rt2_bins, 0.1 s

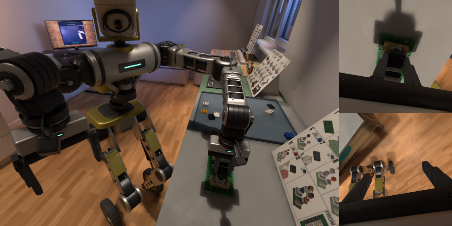R 331 -327 225, 0 0 -100, 0 -100 0, 110. L 515 39 73, 0 0 -100, -88 -48 0, 31. Base. Camera 658 -357 520, -60 61 -51, 71 70 1

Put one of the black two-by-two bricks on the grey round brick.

0 128 128 128 128 128 128 0 128 128 126 128 128 128 210 128 128 128
